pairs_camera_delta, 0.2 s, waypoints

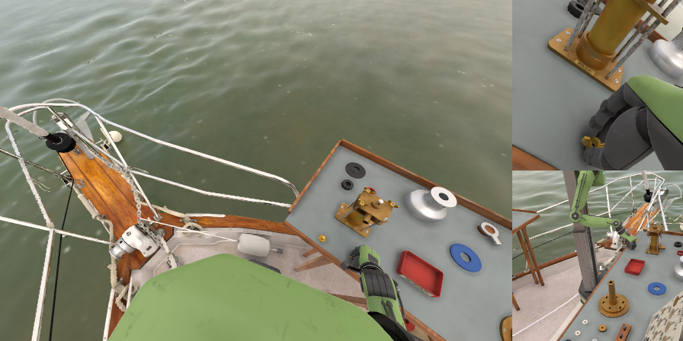R 388 349 677, 0 55 83, 65 -63 42, 9, tips 15 33 124, 24 56 125, 6 58 124, -10 42 57. Base. Camera 772, 0 -55 -83

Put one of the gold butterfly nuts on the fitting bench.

position x=+0 y=+0 z=+0 rotation rx=-0.1 ry=+0.0 rz=+0.1 grip=-9 thumb thumb_x=+1 thumb_y=+5 thumb_z=-1 index index_x=-1 index_y=-2 index_z=+0 middle middle_x=+0 middle_y=-3 middle_z=-1 ring ring_x=+0 ring_y=+0 ring_z=+0 | base forward=+0 left=+0 turn_left=+0.0
